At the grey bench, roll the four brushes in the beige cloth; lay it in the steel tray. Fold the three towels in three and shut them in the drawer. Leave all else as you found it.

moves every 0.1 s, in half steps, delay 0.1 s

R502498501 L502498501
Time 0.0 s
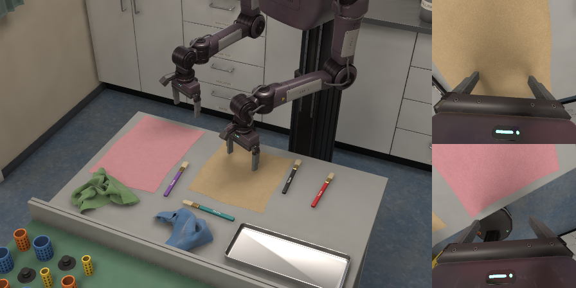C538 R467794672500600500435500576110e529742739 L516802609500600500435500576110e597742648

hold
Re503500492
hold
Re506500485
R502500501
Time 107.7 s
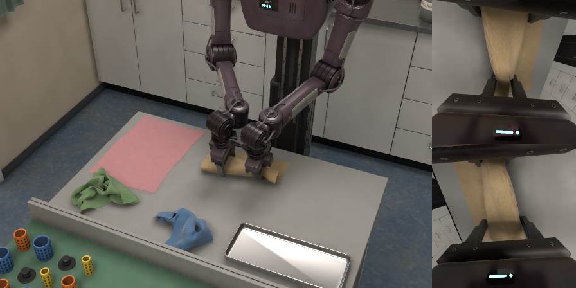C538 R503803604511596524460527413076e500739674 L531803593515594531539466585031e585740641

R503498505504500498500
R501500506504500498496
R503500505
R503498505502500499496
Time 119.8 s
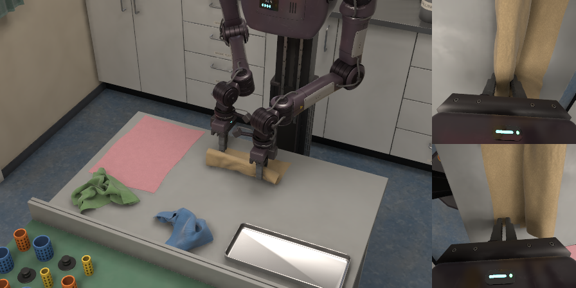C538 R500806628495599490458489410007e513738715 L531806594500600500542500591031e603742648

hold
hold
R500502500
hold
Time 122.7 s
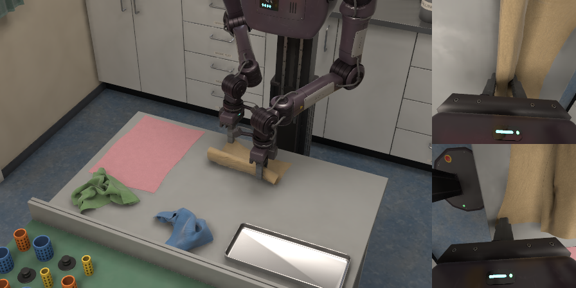C538 R507806639495599490458489410000e516733726 L531806594500600500543500590031e603742648

hold
L501498502500500500506
hold
hold
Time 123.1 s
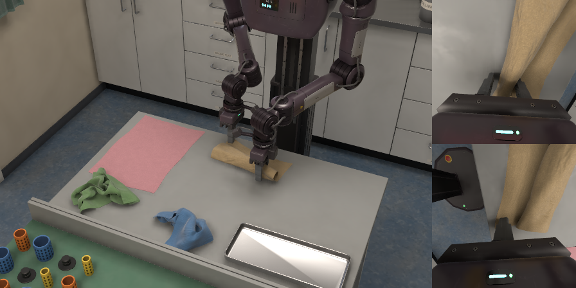C538 R507806639495599490458489410000e516733726 L531806594500600500543499590044e603742648

hold
hold
hold
L499500503
hold
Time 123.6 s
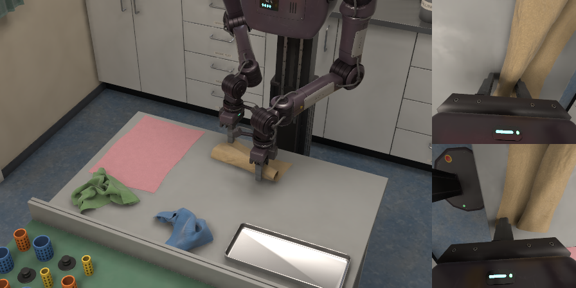C538 R507806639495599490458489410000e516733726 L531806594500600500543499590044e603742648

hold
hold
L501480502498498501504
L501464502498498501508
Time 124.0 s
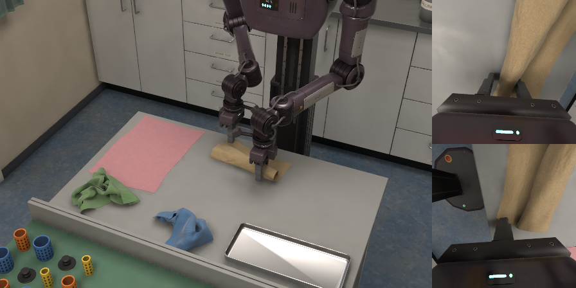C538 R507806639495599490458489410000e516733726 L531806595500600500543499590044e603742648

L503458501
L504458500499500498494
L514456504496500500500
L523456508493500504492
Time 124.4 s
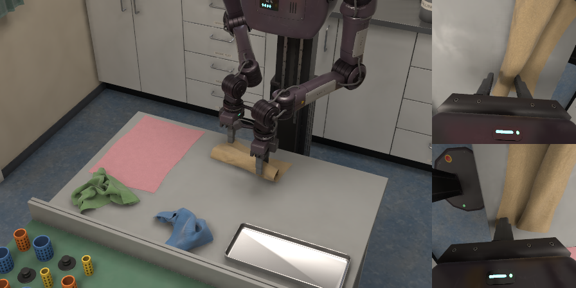C538 R507806639495599490458489410000e516733726 L531797594500600499542500591052e604742648

L532468517493500504500
L539484524495500503500
L546498534496500502492
L551508538496500500500
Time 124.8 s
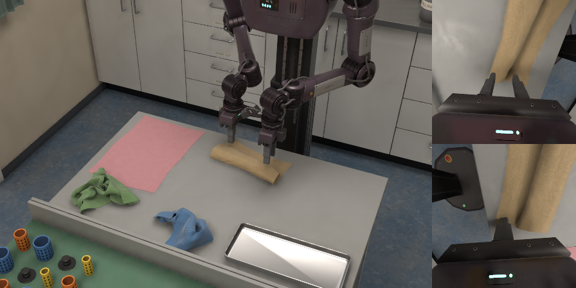C538 R507806639495599490458489410000e516733726 L537791597498600495542506591038e614741651

L546514538496500500492
L540520535496500502500
L531532531
L522540524500500500492
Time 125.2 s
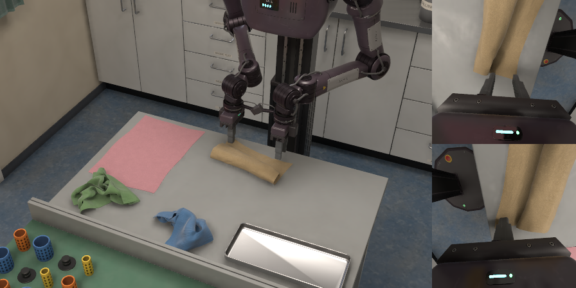C538 R507806639495599490458489410000e516733726 L548794605496600492542509590032e627737657

L512538514
L505532504500500500492
L499526503
L500520504
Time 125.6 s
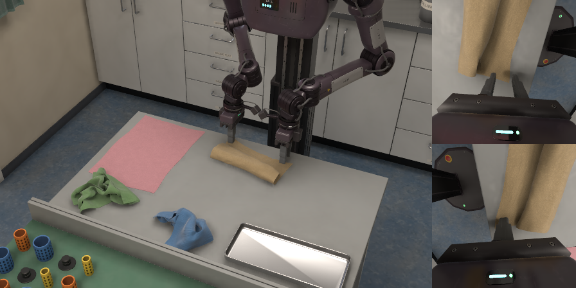C538 R507806639495599490458489410000e516733726 L551802608496600492542509590036e629736660

L499510503500500500492
L501502502500500500492
hold
hold
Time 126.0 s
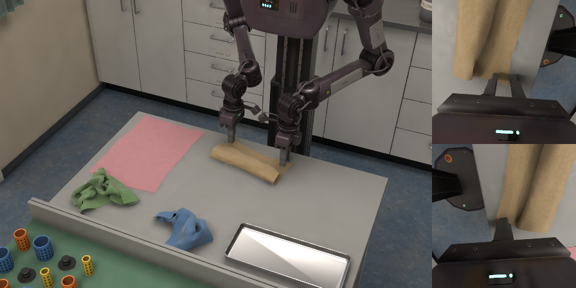C538 R507806639495599490458489410000e516733726 L551805609496600492542509590028e629736660

hold
L501500502500500500492
hold
hold
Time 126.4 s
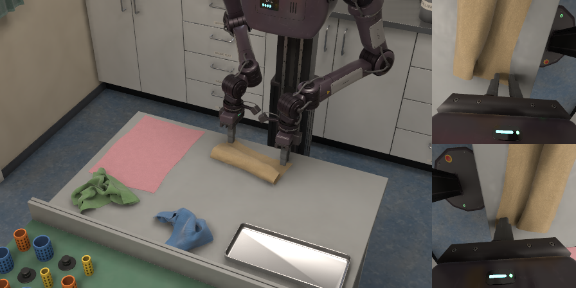C538 R507806639495599490458489410000e516733726 L551805609496600492542509590020e629736660

hold
L498498501500500500495
hold
L499500503499500498497
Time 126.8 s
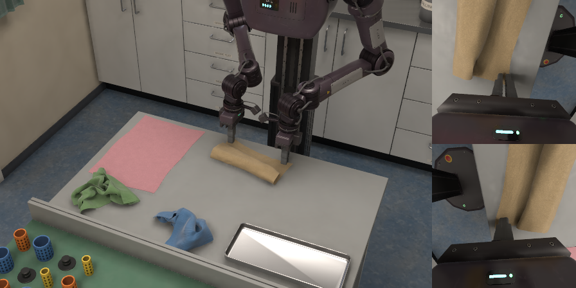C538 R507806639495599490458489410000e516733726 L551805609496600492542509590004e629736660

hold
hold
L500498500
hold
